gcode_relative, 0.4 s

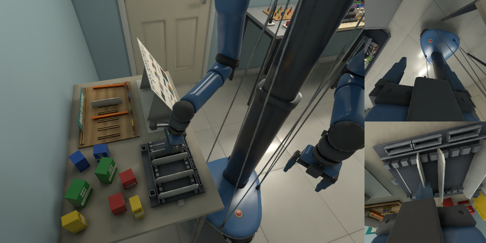R 320 -233 49, 23 -15 -96, 55 84 0, 2. L 150 223 153, 0 0 -100, 0 -100 0, 94. Base. Camera 645 98 762, -51 -41 -76, -65 76 3

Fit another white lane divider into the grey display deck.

T1 G91 G1 X0.2 Y-0.8 Z-0.2 A0.0 B0.0 C0.0 S25.9
